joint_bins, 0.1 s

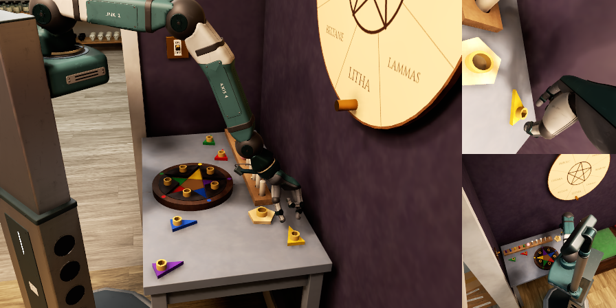R joints 61 85 74 -18 -53, 345 -563 75, -31 -43 -85, 92 -36 -16, 23, tips 15 20 124, 15 73 126, 6 43 74. Torso joints 895. Base. Camera -519 -1061 782, 68 57 -46, 64 -77 1

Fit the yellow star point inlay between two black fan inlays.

129 134 121 124 133 62 128 128 128 128 128 128 128 128 128 128 128 128 128
